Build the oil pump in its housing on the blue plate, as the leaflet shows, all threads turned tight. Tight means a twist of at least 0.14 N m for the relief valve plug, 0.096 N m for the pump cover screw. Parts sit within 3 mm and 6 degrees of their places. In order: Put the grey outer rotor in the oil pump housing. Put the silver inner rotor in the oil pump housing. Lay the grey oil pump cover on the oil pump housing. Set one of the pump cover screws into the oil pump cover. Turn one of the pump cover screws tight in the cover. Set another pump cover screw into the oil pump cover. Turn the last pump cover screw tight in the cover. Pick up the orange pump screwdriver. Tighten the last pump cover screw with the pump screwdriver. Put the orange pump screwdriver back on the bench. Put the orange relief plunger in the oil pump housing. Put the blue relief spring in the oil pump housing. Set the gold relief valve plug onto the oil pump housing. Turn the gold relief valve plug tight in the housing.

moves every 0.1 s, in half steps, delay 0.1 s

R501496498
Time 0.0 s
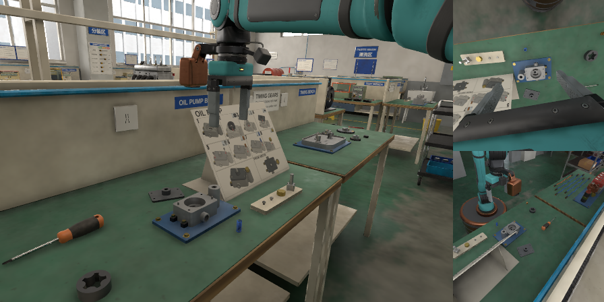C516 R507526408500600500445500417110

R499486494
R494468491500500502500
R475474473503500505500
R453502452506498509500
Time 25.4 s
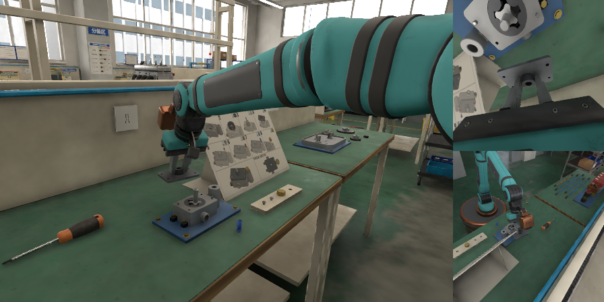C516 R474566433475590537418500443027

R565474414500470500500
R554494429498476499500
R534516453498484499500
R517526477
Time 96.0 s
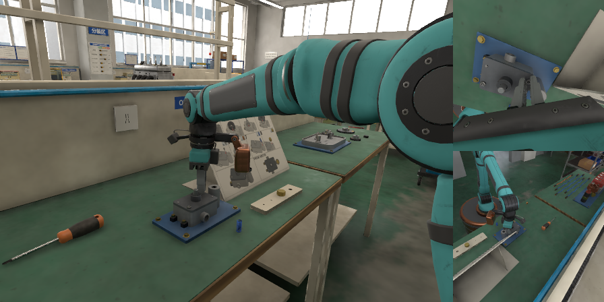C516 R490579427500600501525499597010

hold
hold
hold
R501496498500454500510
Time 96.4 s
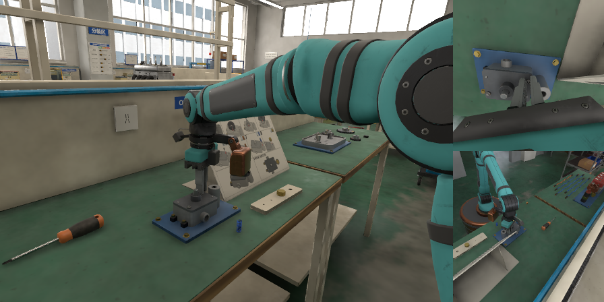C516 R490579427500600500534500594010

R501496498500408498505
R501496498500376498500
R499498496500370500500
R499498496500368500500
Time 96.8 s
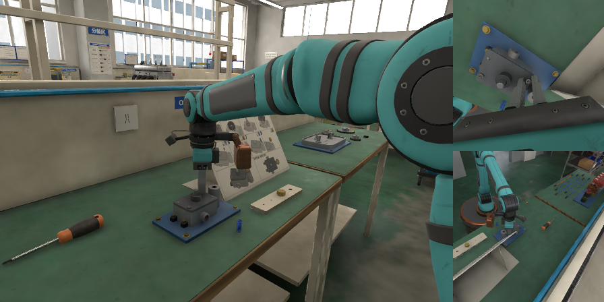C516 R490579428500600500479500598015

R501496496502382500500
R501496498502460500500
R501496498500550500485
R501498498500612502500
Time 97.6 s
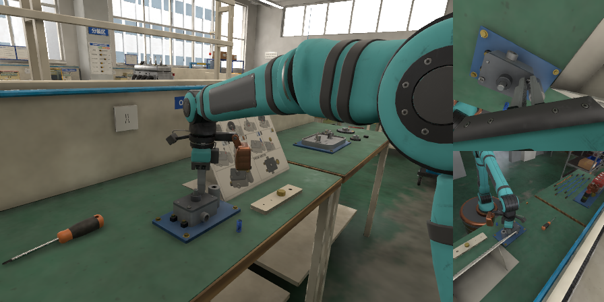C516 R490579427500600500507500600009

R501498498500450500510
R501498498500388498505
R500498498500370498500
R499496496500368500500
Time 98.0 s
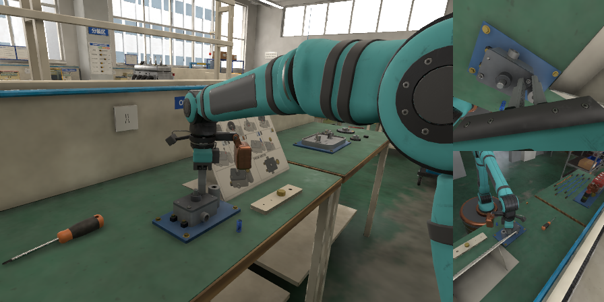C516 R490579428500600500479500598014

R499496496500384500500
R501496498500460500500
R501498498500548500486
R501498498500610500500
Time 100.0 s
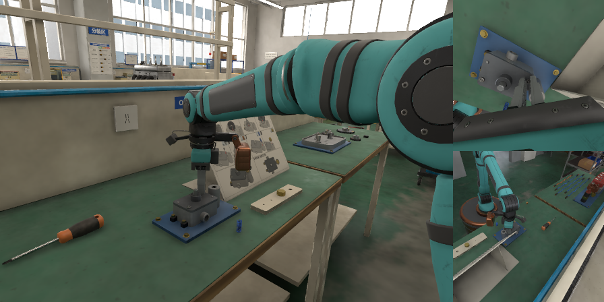C516 R490579427500600500516500599010

R501496498500450500510
R501496498500390500505
R501496498500370500500
R500498498500368500500
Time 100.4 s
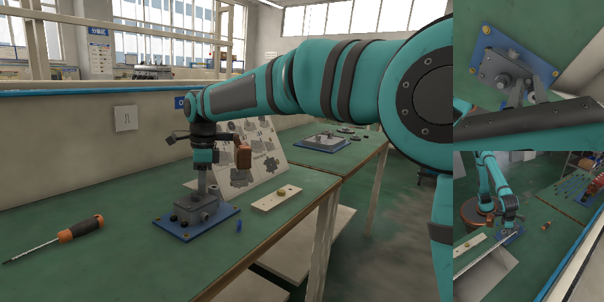C516 R490579427500600500479500598015

R499498496500382500500
R499498496502460500500
R501496496502550500485
R501496498500612500500
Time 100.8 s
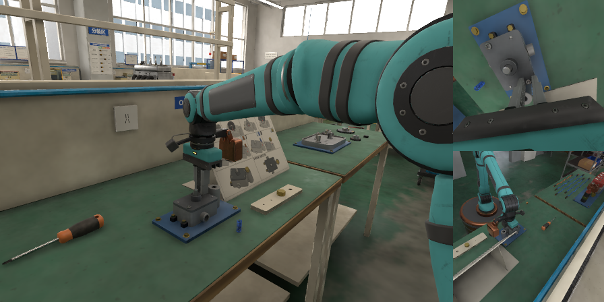C516 R490579427500600500433500574010

R501496498500630500500
R501496498500632500500
R501496498500618500500
R501496498500540500500
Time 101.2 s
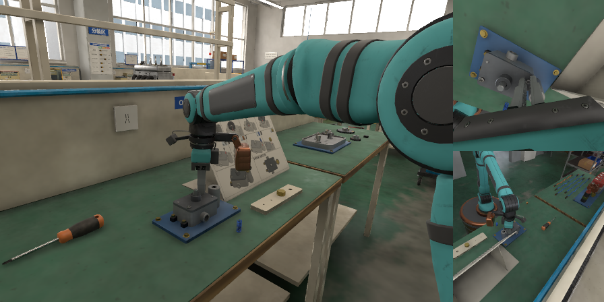C516 R490579427500600500506500600010

R501496498500452500510
R501496498500390500505
R501496498500370500500
R500496498500366500500
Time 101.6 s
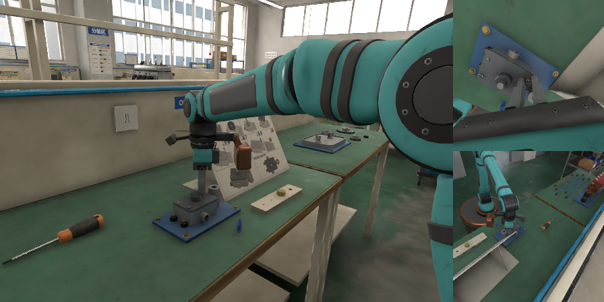C516 R490579427500600500469500595015

R499496496500382500500
R499496496502462500500
R501496496502550500485
R501496498500610500500
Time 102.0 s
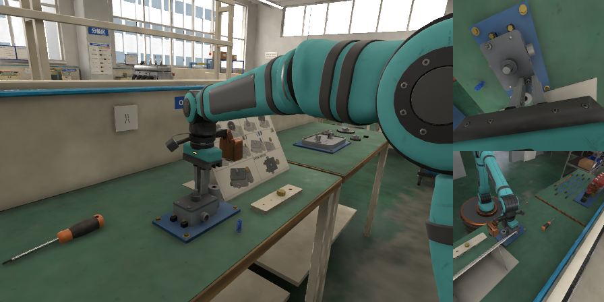C516 R490579427500600500433500575010

R501496498500630500500
R501496498500634500500
R501496498500618500500
R501496498500540500500
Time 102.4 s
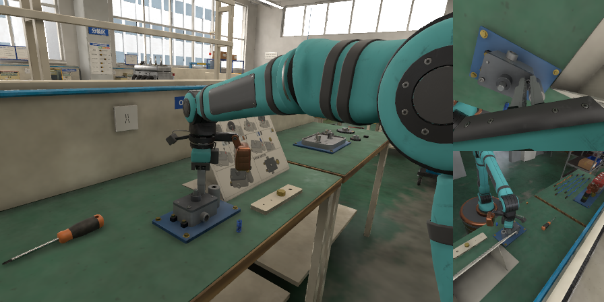C516 R490579427500600500507500600009

R501496498500450500510
R501496498500390500505
R501498498500370500500
R500498498500368498500
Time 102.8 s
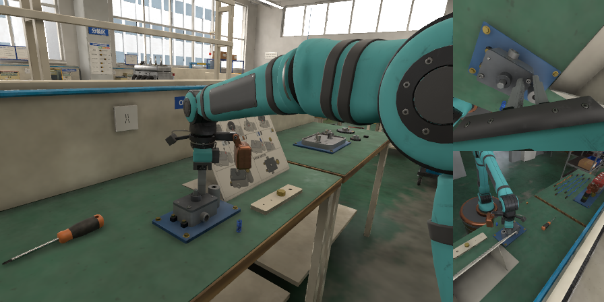C516 R490579427500600500469500595014

R499498496500382500500
R499496496500460500500
R501496496500548500486
R501496498502610500500
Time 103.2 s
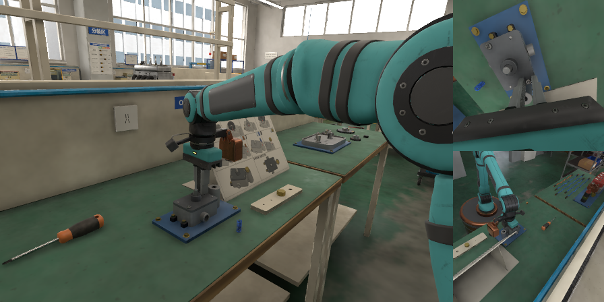C516 R490579427500600499433500574010

R501496498502630500500
R501496498500634500500
R501496498500618500500
R501496498500540500500
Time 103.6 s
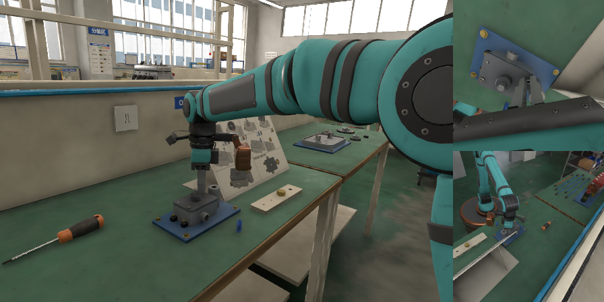C516 R490579427500600500516500599009

R501496498500450500510
R501496498500390500505
R501496498500370500500
R500498498500368500500
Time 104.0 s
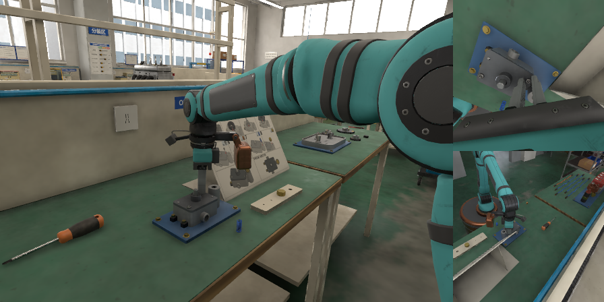C516 R490579427500600500469500595014

R499498496500376500500
R499498496500414500500
R501496496502458500500
R501496498
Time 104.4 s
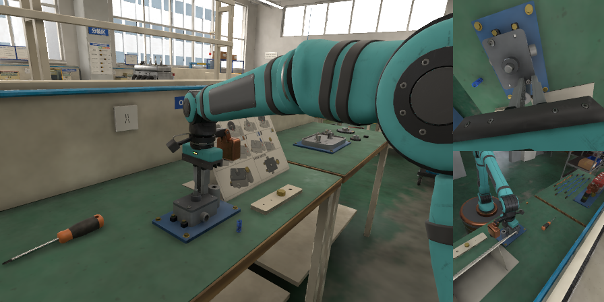C516 R490579427500600499422500563014

hold
hold
R500498498500536500486
R501498498500570500500
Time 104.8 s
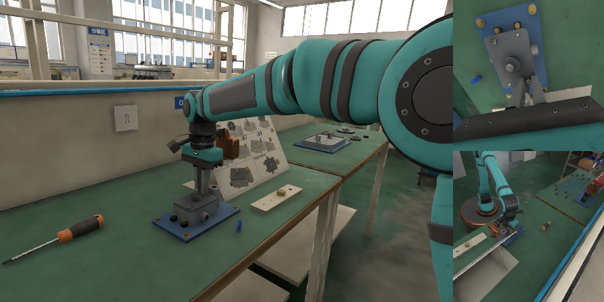C516 R490579427500600500421500562013

R501498498500594500500
R501498498500598500500
R501498498500600500500
R501498498500600500500
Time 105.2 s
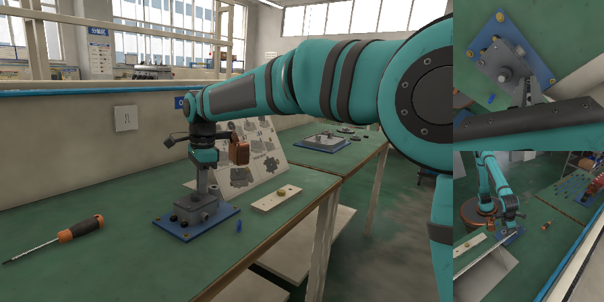C516 R490579427500600500467500595009

R501498498500598500500
R501496498500586500500
R501496498500520500500
R501496498500446500510
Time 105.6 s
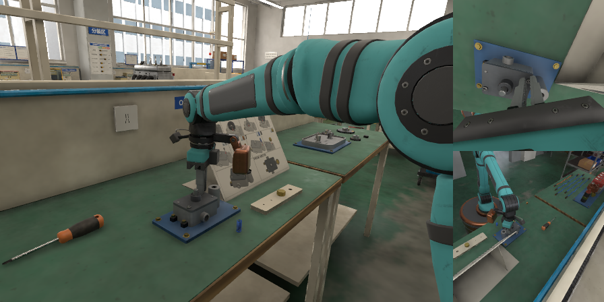C516 R490579427500600500524500597009

R501496498500394500505
R501496498500380500500
R499498496500378500500
R499498496500392500500
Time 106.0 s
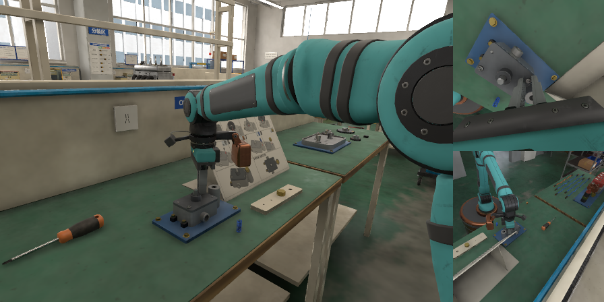C516 R490579428500600500455500589014

R500498498500464500500
R501496498502546500486
R501496498502602500500
R501496498500620500500
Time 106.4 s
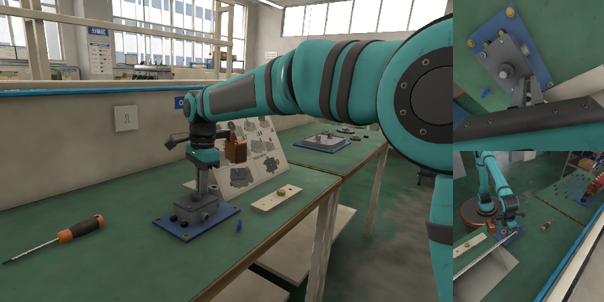C516 R490579427500600500453500588010

R501496498500624500500
R501496498500616500500
R500496498500580500500
hold
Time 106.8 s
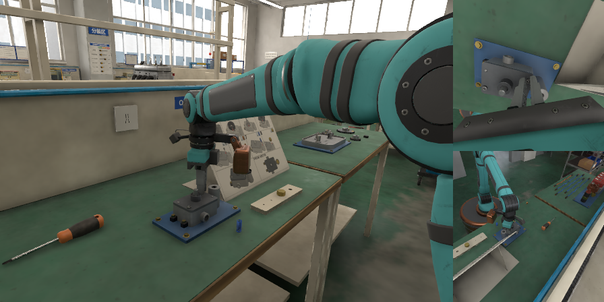C516 R490579427500600501525499597009

hold
hold
hold
R501496498500500500510
R501496498500500500505
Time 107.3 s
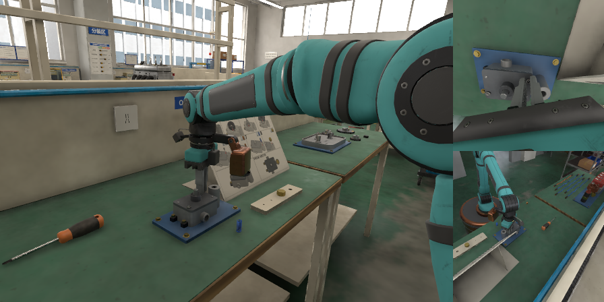C516 R490579427500600500534500594010

hold
hold
hold
hold
R500476498
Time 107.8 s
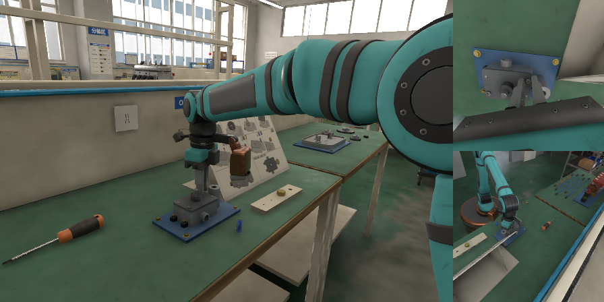C516 R490579427500600500534500594014

R495454497500494500540
R484444496499474496500
R472454497499452494500
R464474497500436490500
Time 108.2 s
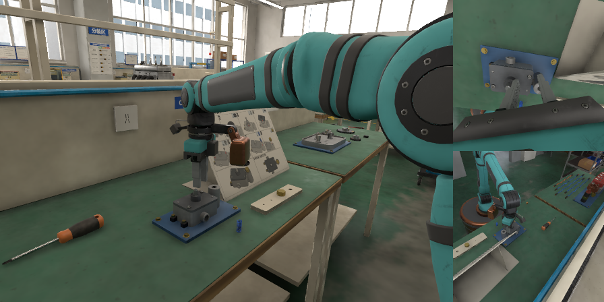C516 R487571427502600499520500598054

R460488497500428490500
R458496496501426489500
R458500498501426489500
R458502496504428491500
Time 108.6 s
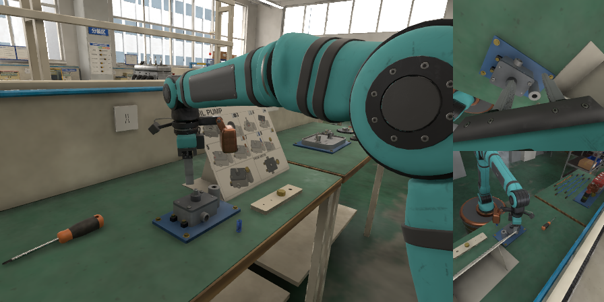C516 R481570427508600501480500598054

R460500496506428490500
R460498496506428492500
R459500494508426492500
R459500494509426494500
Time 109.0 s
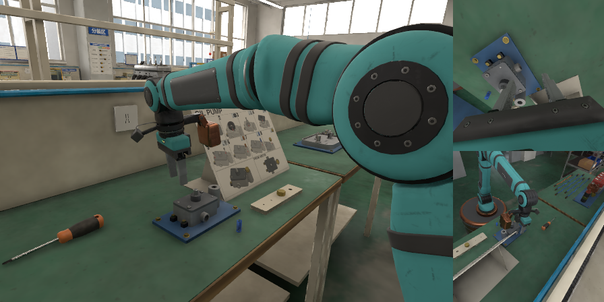C516 R473571427512599509438500579054

R458500490509426494500
R460498489509428496500
R460500487509428496500
R461500483512428497500
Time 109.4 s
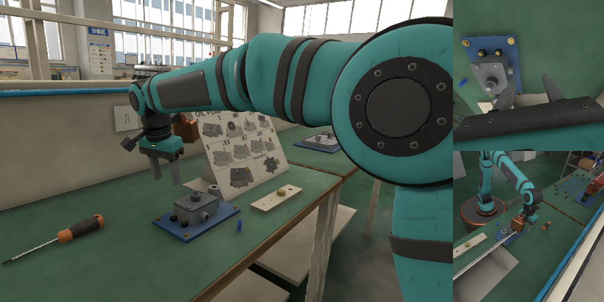C516 R465571426508598520407500537054

R461500483512428499500
R460500479511426501500
R460498479511426501500
R461498477511426501500
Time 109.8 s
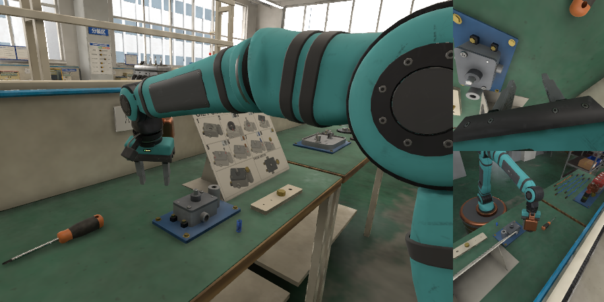C516 R458572423499596527400500497054

R461498475511428503500
R460500473510428506500
R460500473510428506500
R460498471508426508500
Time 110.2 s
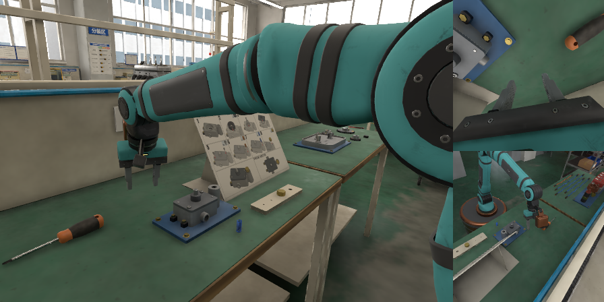C516 R451572419484594530412500452054

R458500471508426508500
R458500471506426509500
R460500471506426509500
R461500468505426511500
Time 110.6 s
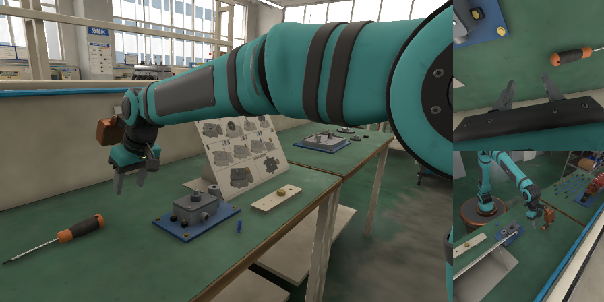C516 R442573413466591521448501414054

R461500468503428512500
R463500466501428512500
R463500466500426510500
R465498465499426511500
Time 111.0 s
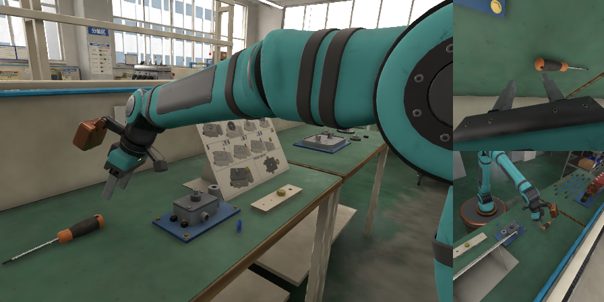C516 R436573408454589507486500401054

R465498465499426511500
R466500463497426511500
R466498463495426512500
R468500463492426510500
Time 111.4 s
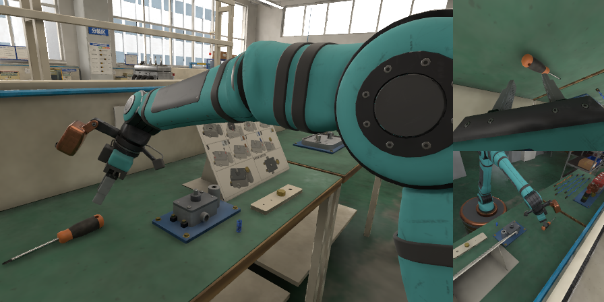C516 R428573401451585481538501407054

R469502465492426508500
R473512467493434506500
R479524472493444506500
R489532482495464503500
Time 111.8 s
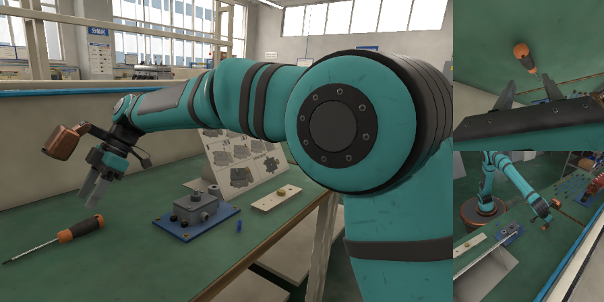C516 R423576396460582459572501431054

R496534491496482501500
R499522496
hold
hold
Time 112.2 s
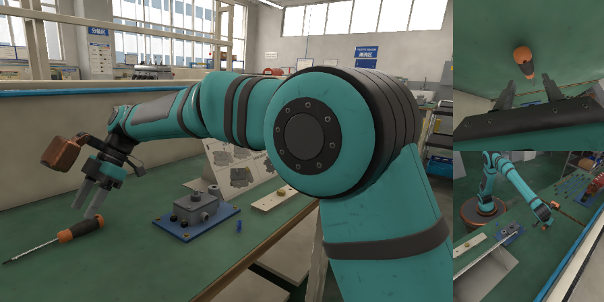C516 R422581395463581454578500437054

hold
R501512498
R501528498
R501540498
R501540498
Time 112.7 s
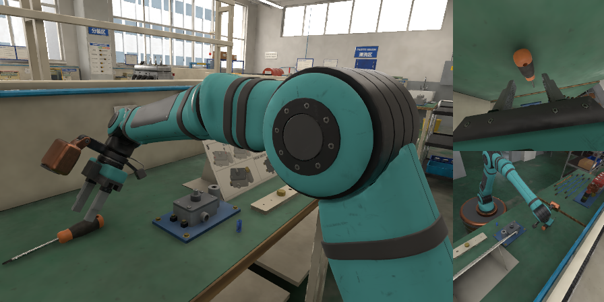C516 R423584395463581454578500437054

R501534498
R501530498
R500518498
hold
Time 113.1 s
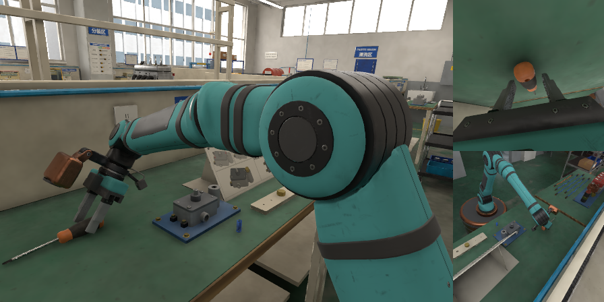C516 R423591395463581454578500437054

hold
R501498498500500500461
hold
hold
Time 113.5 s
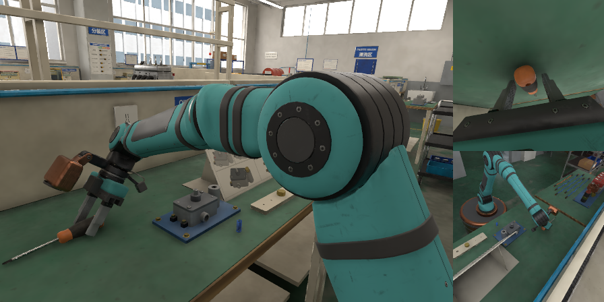C516 R423592395463581454578500437035

hold
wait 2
R501474498
R504450499502498500500
R520424499511494493500
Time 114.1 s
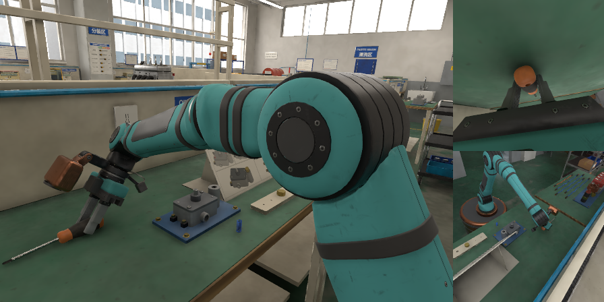C516 R423590395463581454578500437033

R537420501519488487500
R552426504528484481500
R559442504532482478500
R561452505534482477500
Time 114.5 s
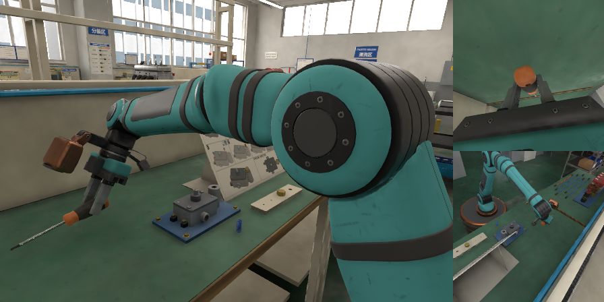C516 R428578396471587461581501442033

R561454505536482479500
R562454507536482479500
R562452507536482481500
R562452509536482481500
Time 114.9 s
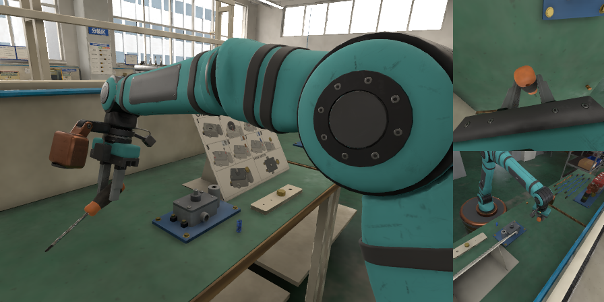C516 R439570397488597479588501452033

R562452509539482482500
R560452508539482482500
R560452508539482484500
R558450510540482486500
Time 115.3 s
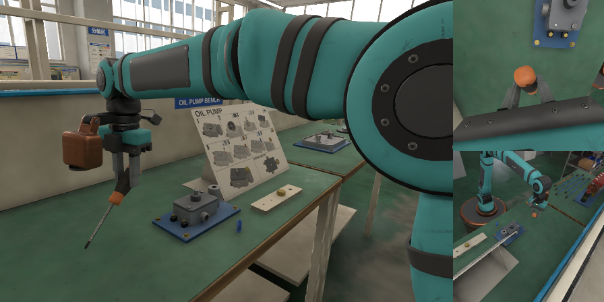C516 R451562399500600501593500462033

R560448510538482487500
R558448508538480488500
R558448508540480488500
R556448509541482490500
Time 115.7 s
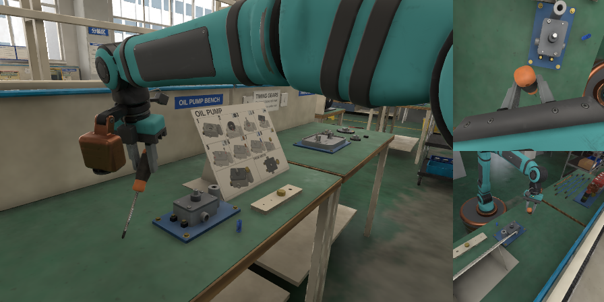C516 R461553402507596526596500473033

R556446509541482492500
R556446509542482494500
R556444509542482494500
R553444507540482496500
